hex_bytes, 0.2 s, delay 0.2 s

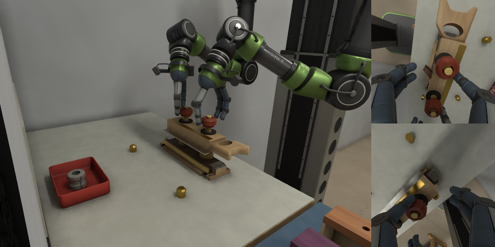R -18 215 766, 0 100 0, 6 0 100, 69, tips 0 -45 145, 12 40 147, -12 40 147. L 76 214 666, 0 100 0, -73 0 -68, 70, tips 0 47 145, 12 -40 146, -12 -41 147. Base. Camera 1203, 1 34 94, 100 -2 0

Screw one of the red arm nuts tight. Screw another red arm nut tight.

70374C8008077FF8007BC80080680E8008008008008008009277B38047F78047FE7EA8007EE8008008008008008008008047F97FB
